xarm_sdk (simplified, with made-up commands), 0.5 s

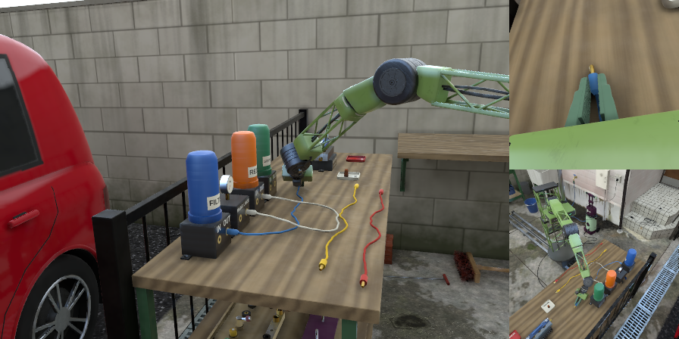R 1165 -385 6, 28 -73 -62, -93 -36 0, 14. Base. Camera 448 1116 492, 51 -82 -24, -85 -52 -3
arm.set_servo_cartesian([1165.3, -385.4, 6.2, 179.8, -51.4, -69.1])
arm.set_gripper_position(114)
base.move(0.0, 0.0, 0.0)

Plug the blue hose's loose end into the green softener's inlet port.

arm.set_servo_cartesian([1163.8, -376.5, 60.4, 180.1, -53.1, -60.2])
arm.set_gripper_position(0)
base.move(-0.2, 0.0, 0.0)
